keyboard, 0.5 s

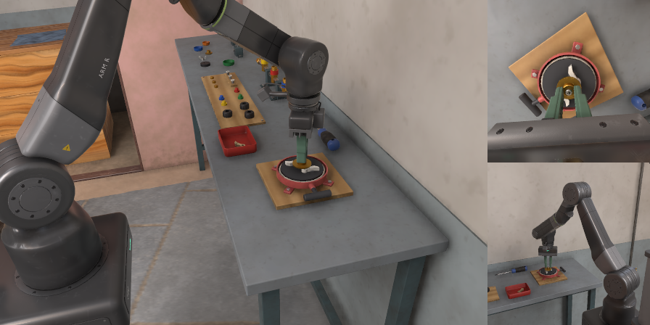R 107 468 763, 0 100 0, 24 0 97, 17. Base. Camera 542, -3 53 84, 100 6 0

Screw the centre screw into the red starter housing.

> f1 q63
